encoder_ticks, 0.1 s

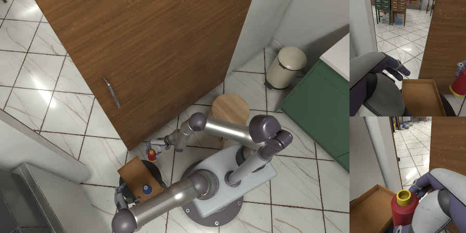R joints -45 93 93 -15 -39 40, 363 317 585, -33 54 -77, 86 51 -1, 47, tips 16 18 137, 25 79 138, 6 83 138, -14 77 134. L joints 92 40 128 -100 -50 44, 189 526 682, 27 -57 -78, -90 -43 1, 99, tips 17 7 137, 28 -109 138, 5 -109 138, -17 -110 134. Camera -83 383 2189, 35 -19 -92, -47 -88 0
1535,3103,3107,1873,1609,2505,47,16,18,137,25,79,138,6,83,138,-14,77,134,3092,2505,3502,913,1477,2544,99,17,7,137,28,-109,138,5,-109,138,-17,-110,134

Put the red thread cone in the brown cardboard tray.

1470,3127,3044,1874,1645,2543,32,17,38,134,24,69,136,5,76,136,-14,74,133,3092,2505,3501,912,1476,2545,99,16,7,137,28,-109,138,5,-110,138,-17,-110,134
